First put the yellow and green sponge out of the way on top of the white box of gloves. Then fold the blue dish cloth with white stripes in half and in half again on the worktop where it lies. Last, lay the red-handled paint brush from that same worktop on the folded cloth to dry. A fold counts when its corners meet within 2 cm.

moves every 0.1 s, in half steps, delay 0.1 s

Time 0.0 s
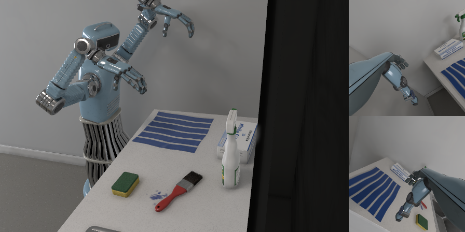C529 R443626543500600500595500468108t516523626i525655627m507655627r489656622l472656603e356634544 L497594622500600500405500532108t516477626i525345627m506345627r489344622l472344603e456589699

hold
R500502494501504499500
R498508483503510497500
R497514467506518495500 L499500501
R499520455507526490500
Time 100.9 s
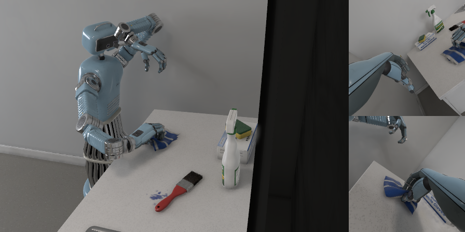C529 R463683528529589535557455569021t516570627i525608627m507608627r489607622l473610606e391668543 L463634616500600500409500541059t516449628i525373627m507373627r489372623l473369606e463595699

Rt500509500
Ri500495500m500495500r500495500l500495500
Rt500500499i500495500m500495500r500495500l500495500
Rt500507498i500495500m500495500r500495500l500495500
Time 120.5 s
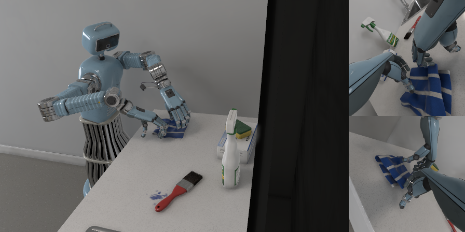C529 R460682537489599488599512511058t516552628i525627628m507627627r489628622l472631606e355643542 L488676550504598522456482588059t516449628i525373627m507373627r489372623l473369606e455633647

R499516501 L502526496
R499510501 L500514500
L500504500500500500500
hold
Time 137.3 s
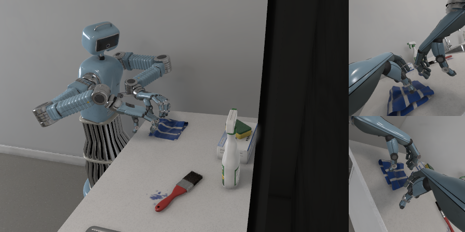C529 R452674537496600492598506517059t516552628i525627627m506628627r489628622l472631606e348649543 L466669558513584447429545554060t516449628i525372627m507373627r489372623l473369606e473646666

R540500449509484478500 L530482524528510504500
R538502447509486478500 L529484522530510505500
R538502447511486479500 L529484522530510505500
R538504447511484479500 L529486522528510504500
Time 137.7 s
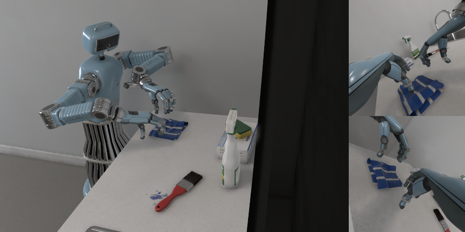C529 R461674526512599501595488528059t516552628i525627627m506628627r489628622l472631606e355651541 L472666563507594465433530567060t516449628i525372627m507373627r489372623l473369606e476636674

R540502449509484478500 L529486522528510504500
R540502452509484478500 L528484523528510504500
R538502453511486479500 L526486522528508504500
R537502454509486480500 L525488521525508504500
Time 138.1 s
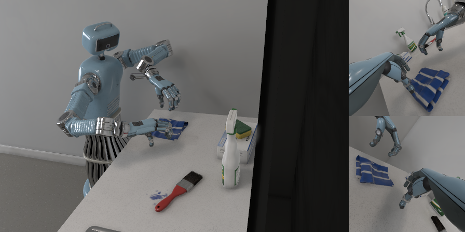C529 R471675515528595512587470539059t516552628i525627627m506628627r489628622l472631606e372661540 L478663569502599486438512577060t516449628i525372627m507373627r489372623l473369606e475628678

R528502463506490486500 L521490516521506502500
R519500479503494492500 L514492512516504502500e494480500
R507498490 L504496507
R502498496500500500500
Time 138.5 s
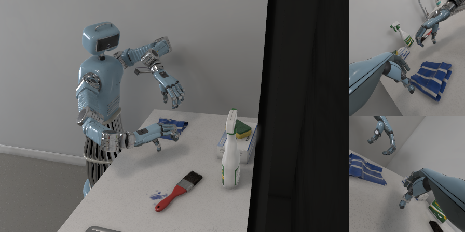C529 R477675509536591519581459543059t516552628i525627627m506628627r489628622l472631606e394659542 L482661573500600500441500581060t516449628i525372627m507373627r489372623l473369606e474623678

hold
R500498500
hold
hold
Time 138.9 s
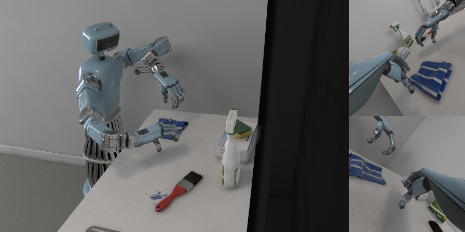C529 R477675509535592519581460543059t516552628i525627627m506628627r489628622l472631606e396658542 L482661573500600500441500580060t516449628i525372627m507373627r489372623l473369606e474623678

R499498499 L499498501500502500500
hold
L499498501
R499500501 L499500501
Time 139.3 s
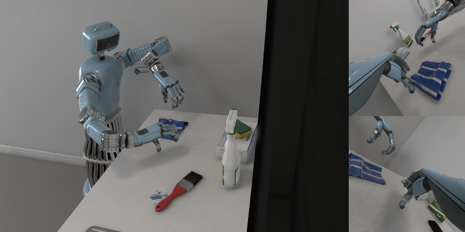C529 R477675508535592519581460543059t516552628i525627627m506628627r489628622l472631606e396658542 L482661573500600500441500581060t516449628i525372627m507373627r489372623l473369606e474623679

hold
hold
R497498506497502506500
R497498517491504511500
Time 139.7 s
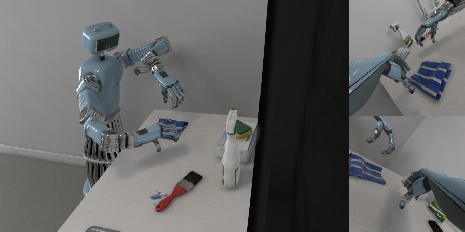C529 R476675508535592519581460543059t516552628i525627627m506628627r489628622l472631606e396658542 L482661573500600500441500581060t516449628i525372627m507373627r489372623l473369606e474623679

R494498528488508517500
R492500535488510519500
R493502539487510521500
R493502539485510522500e449474493
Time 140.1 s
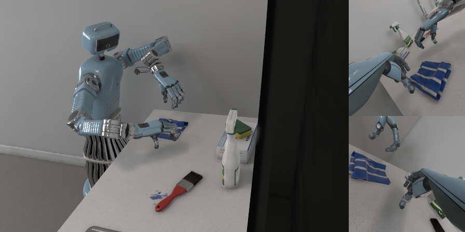C529 R475676514523597509588476540059t516552628i525627627m506628627r489628622l472631606e383661540 L482661573500600500441500581060t516449628i525372627m507373627r489372623l473369606e474623679

R493500539485508522500
R493500539485508522500
R492502538485510522500
R492504538484510521500
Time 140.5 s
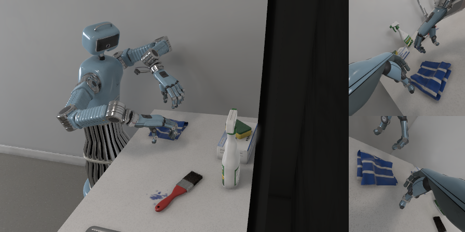C529 R473676522505600496593497535059t516552628i525627627m506628627r489628622l472631606e374654539 L482661573500600500441500581060t516449628i525372627m507373627r489372623l473369606e474623679

R493510537487508518500
R495518532490506515500
R495526524495504510500
R497526514
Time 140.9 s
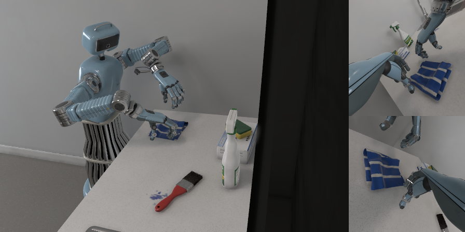C529 R471680529491599486595512529059t516552628i525627627m506628627r489628622l472631606e371648539 L482661573500600500441500581060t516449628i525372627m507373627r489372623l473369606e474623679

R500524508500500500500
R501518507
R507508504
R510502502
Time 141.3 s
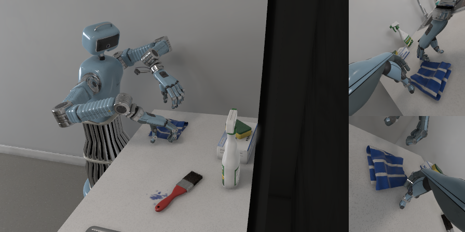C529 R471684530491599486595513529059t516552628i525627627m506628627r489628622l472631606e370649539 L482661573500600500441500581060t516449628i525372627m507373627r489372623l473369606e474623679

R511500500
R511500500
R508500500i500501500
hold
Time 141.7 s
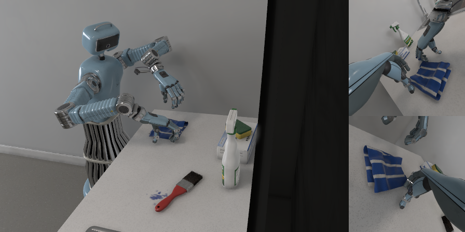C529 R473684530491599486595513529059t516552628i525627627m506628627r489628622l472631606e372651539 L482661573500600500441500581060t516449628i525372627m507373627r489372623l473369606e474623679

hold
hold
hold
Ri500501500
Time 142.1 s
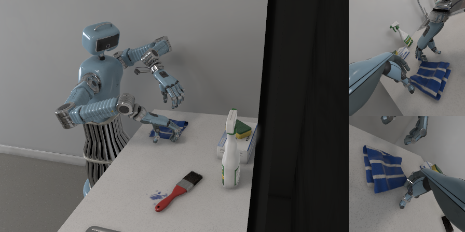C529 R473684530491599486595513529059t516552628i525627627m506628627r489628622l472631606e373651539 L482661573500600500441500581060t516449628i525372627m507373627r489372623l473369606e474623679

R500502503
hold
hold
hold
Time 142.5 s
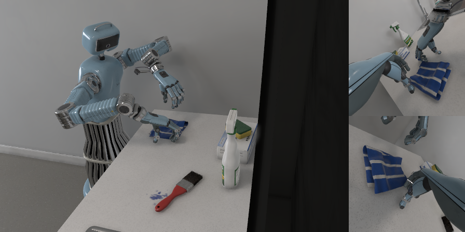C529 R473684530491599486595513529059t516552628i525627627m506628627r489628622l472631606e373651539 L482661573500600500441500581060t516449628i525372627m507373627r489372623l473369606e474623679

R499488499
R499472493500500500500
R499460484503498494500
R502460476507496487500
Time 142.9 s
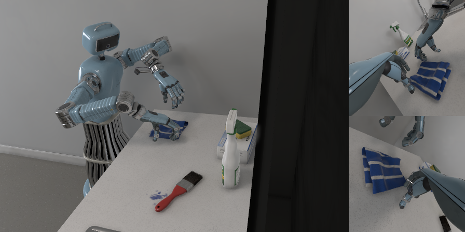C529 R473681529492599487595512529059t516552628i525628627m506628627r489628622l472631606e373650539 L482661573500600500441500581060t516449628i525372627m507373627r489372623l473369606e474623679

R504474466510496482500i500499500
R508490459512496478500
R510498458515494475500
R510498458515494475500e520530501
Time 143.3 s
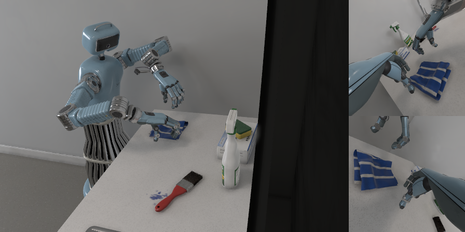C529 R475676522507600495594495533059t516552628i525627627m506628627r489628622l472631606e375653539 L482661573500600500441500581060t516449628i525372627m507373627r489372623l473369606e474623679

R508498456515494475500e527528502
R508496456515494475500
R510498458513494476500
R511498462512496478500
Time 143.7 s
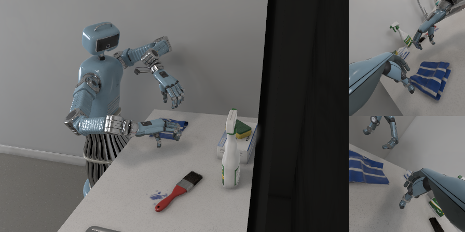C529 R478675513526596508589473536059t516552628i525627627m506628627r489628622l472631606e381660540 L482661573500600500441500581060t516449628i525372627m507373627r489372623l473369606e474623679

R506500472510496482500
R505500482507498487500
R503500492
R500498497500500500500
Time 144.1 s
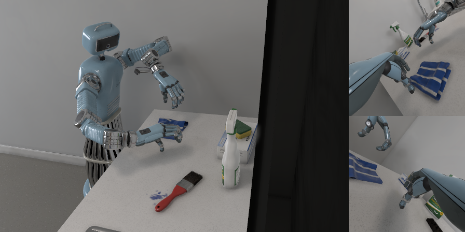C529 R480675508537591516584459536059t516552628i525627627m506628627r489628622l472631606e391662541 L482661573500600500441500581060t516449628i525372627m507373627r489372623l473369606e474623679

hold
hold
Rt501499500i500501500
Rt517508500i501513500m500505501r500501500
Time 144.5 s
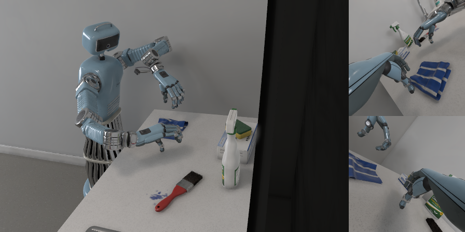C529 R480675507537592516584460536059t516552628i525627627m506628627r489628622l472631606e392661542 L482661573500600500441500581060t516449628i525372627m507373627r489372623l473369606e474623679

Rt545530489i502535497m500529503r499513502l499504499
Rt556553468i503560477m499563491r497540499l495515496
Rt538566447i503560462m498569479r494560484l489530488
Rt505559443i502540466m498553471r493557471l485538474
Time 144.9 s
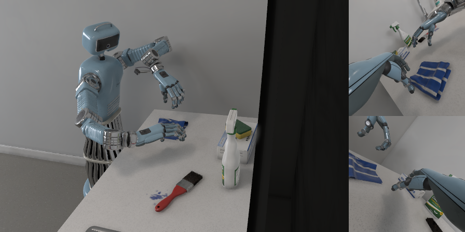C529 R480675507537592516584460536069t569589610i527676617m506674628r487655624l469640604e392661542 L482661573500600500441500581060t516449628i525372627m507373627r489372623l473369606e474623679

Rt485538462i501516482m499530471r495535472l488528475
Rt481519483i501505492r497517481l494513484
Ri500502496m500507489r499508489l498504493
R500498500500502500500t494503498r499504493
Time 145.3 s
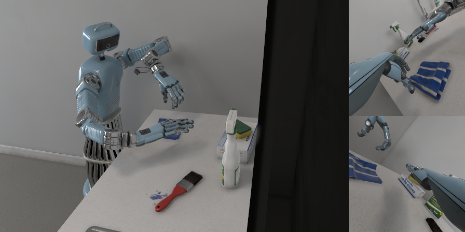C529 R480675507537592516584460536054t561639562i529703589m505716595r481703592l456674578e392661542 L482661573500600500441500581060t516449628i525372627m507373627r489372623l473369606e474623679

R499496496500508503500t498501499i500501499
R496490490498514504500i500500501
R493484484498522507500t499500500i500500501
R492482480498530507500i501500500
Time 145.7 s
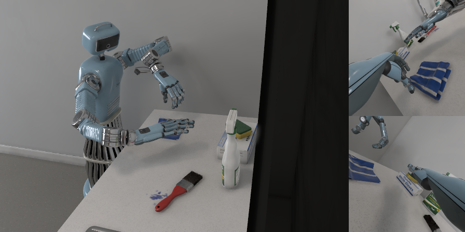C529 R480674505536593513588462529054t558640561i529704587m505718592r480706587l455675576e388662541 L482661573500600500441500581060t516449628i525372627m507373627r489372623l473369606e474623679

R492484480500534508500i500500499
R494486479498536510500
R494488479498536510500e448468497
R492492477500536508500e456462497
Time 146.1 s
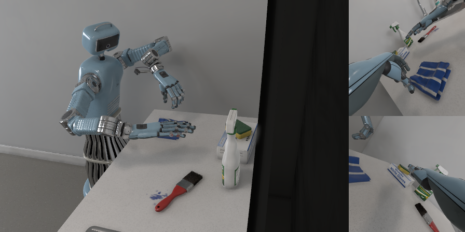C529 R478671500530595503595470505054t557640561i529704587m505718592r480706587l455675576e376660539 L482661573500600500441500581060t516449628i525372627m507373627r489372623l473369606e474623679

R492496474500534508500e463458502
R494498476501534510500e473460503
R494500476503536509500e484460501
R494502476503536509500
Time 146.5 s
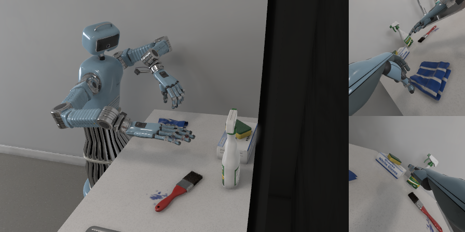C529 R476671494523597497595477479054t557640561i529704586m505718592r480706587l455675576e368651539 L482661573500600500441500581060t516449628i525372627m507373627r489372623l473369606e474623679

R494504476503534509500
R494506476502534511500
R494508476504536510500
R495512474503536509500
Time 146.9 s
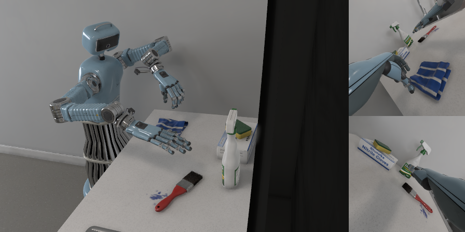C529 R474672489514599495588485454054t557640561i529704586m505718592r480706587l455675576e368644540 L482661573500600500441500581060t516449628i525372627m507373627r489372623l473369606e474623679

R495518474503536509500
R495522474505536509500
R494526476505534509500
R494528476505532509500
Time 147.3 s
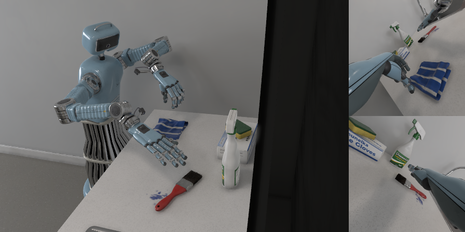C529 R473676483506600495572492431054t557640561i529704586m505718592r480706587l455675576e373645540 L482661573500600500441500581060t516449628i525372627m507373627r489372623l473369606e474623679

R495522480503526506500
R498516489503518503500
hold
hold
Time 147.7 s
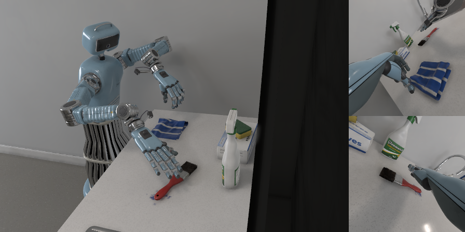C529 R472681479502600498560497420054t557640561i529704586m505718592r480706587l455675576e379649539 L482661573500600500441500581060t516449628i525372627m507373627r489372623l473369606e474623679

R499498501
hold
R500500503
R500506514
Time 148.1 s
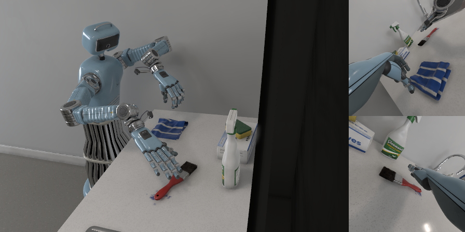C529 R472681479502600498560497420054t557640561i529704586m505718592r480706587l455675576e379649539 L482661573500600500441500581060t516449628i525372627m507373627r489372623l473369606e474623679

R498510530
R496514542
R496516548
R497518549
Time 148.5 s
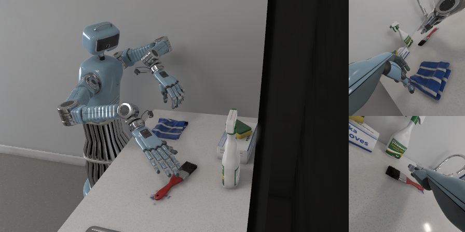C529 R471684486502600497560496420054t557640561i529704586m505718592r480706587l455675576e376648539 L482661573500600500441500581060t516449628i525372627m507373627r489372623l473369606e474623679

R499520545501500501500
R499526534
R499532523
R498530513
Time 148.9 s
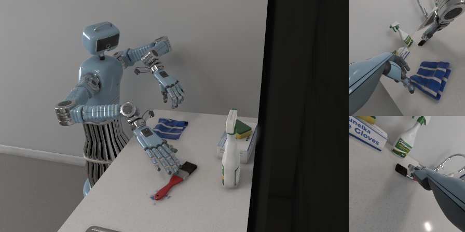C529 R471689494502600497560497420054t557640561i529704586m505718592r480706587l455675576e372648539 L482661573500600500441500581060t516449628i525372627m507373627r489372623l473369606e474623679

R498524507
R499514501
hold
hold
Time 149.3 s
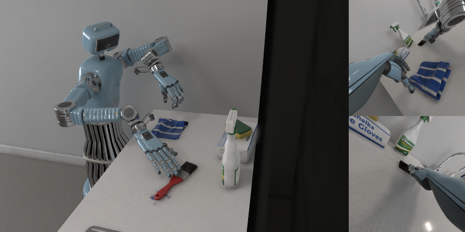C529 R471693495502600497560496420055t557640561i529704586m505719589r480706587l455675576e372649539 L482661573500600500441500581060t516449628i525372627m507373627r489372623l473369606e474623679

Rm500498503
R498502504m500498504
R491502514
R482500525m500498505
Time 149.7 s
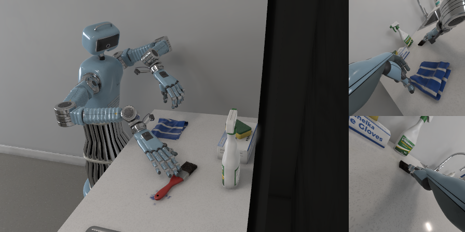C529 R471693496502600497560496420055t557640561i529704586m505719588r480706587l455675576e371649539 L482661573500600500441500581060t516449628i525372627m507373627r489372623l473369606e474623679

R475500532m500497506
R472500537
R471502539m500498503
R473496536m500498503
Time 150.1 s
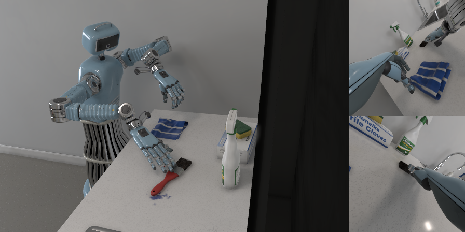C529 R465693503503600496560496420055t557640561i529704586m505719590r480706587l455675576e366644540 L482661573500600500441500581060t516449628i525372627m507373627r489372623l473369606e474623679

R481472523m500498504
R490444512m500497505
R497426506m500499501
R500422503m500501498
